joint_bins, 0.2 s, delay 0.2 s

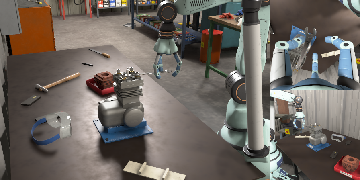R joints -18 -18 117 -3 72 -109, 274 82 252, 0 0 -100, -62 78 0, 63, tips 0 -40 147, 34 20 147, -34 20 147. Torso joints 207. Base. Camera -22 1242 711, 32 -86 -41, -94 -34 0

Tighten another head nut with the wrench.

106 133 125 124 128 204 114 128 128 128 128 128 128 128 128 128 128 128 128 128
